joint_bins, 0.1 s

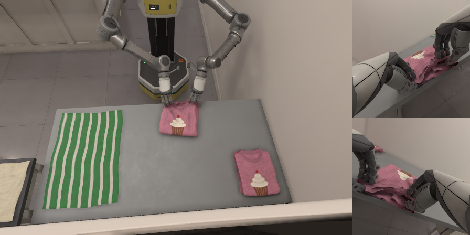R joints 87 30 -107 90 22 -60 127, 777 29 838, 35 16 -92, 93 -13 33, 18, tips 16 33 135, 25 67 135, 6 67 135, -12 67 131. L joints 63 54 -64 86 -135 35 -123, 771 158 837, 29 -25 -92, -93 14 -33, 11, tips 16 -36 135, 25 -63 135, 7 -64 136, -11 -64 131. Torso joints 626. Base. Camera 1388 -8 1844, -44 6 -89, 7 100 3

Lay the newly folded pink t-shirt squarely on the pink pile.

129 129 129 131 135 128 125 56 128 125 128 128 131 128 128 131 128 128 131 128 130 129 126 130 132 133 127 35 128 131 128 128 125 128 128 125 128 128 125 128 128 128 128 128
